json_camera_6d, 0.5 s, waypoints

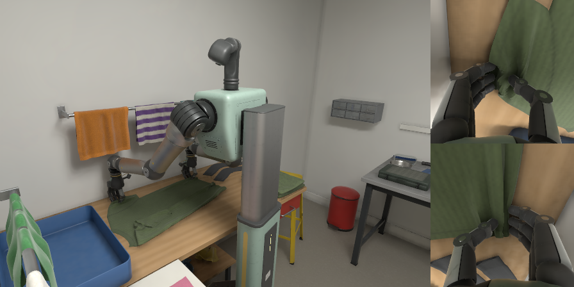R -171 229 1779, -4 95 32, -78 -23 58, 18, tips 0 -17 143, 23 19 146, 0 19 146, -23 19 147. L -554 320 1480, -4 94 33, 78 23 -57, 23, tips 0 20 144, 23 -21 147, 0 -21 147, -23 -21 147. Base. Camera 1550, 1 -95 -30
{"right": {"position": [-0.171, 0.229, 1.779], "rotation": [-0.623, 0.224, -0.750, -0.781, -0.228, 0.581], "gripper": 0.018, "thumb": [0.000, -0.017, 0.143], "index": [0.023, 0.019, 0.146], "middle": [0.000, 0.019, 0.146], "ring": [-0.023, 0.019, 0.147]}, "left": {"position": [-0.554, 0.320, 1.480], "rotation": [0.619, -0.231, 0.751, 0.785, 0.235, -0.574], "gripper": 0.023, "thumb": [0.000, 0.020, 0.144], "index": [0.023, -0.021, 0.147], "middle": [0.000, -0.021, 0.147], "ring": [-0.023, -0.021, 0.147]}, "base": [0.000, 0.000, 0.000]}

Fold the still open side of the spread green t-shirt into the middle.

{"right": {"position": [-0.168, 0.233, 1.778], "rotation": [-0.624, 0.230, -0.747, -0.780, -0.231, 0.581], "gripper": 0.000, "thumb": [0.000, 0.008, 0.131], "index": [0.023, 0.002, 0.141], "middle": [0.000, 0.001, 0.141], "ring": [-0.023, 0.003, 0.141]}, "left": {"position": [-0.549, 0.326, 1.477], "rotation": [0.619, -0.231, 0.751, 0.784, 0.230, -0.576], "gripper": 0.000, "thumb": [0.000, -0.007, 0.131], "index": [0.023, -0.005, 0.141], "middle": [0.000, -0.003, 0.141], "ring": [-0.023, -0.003, 0.141]}, "base": [0.000, 0.000, 0.000]}
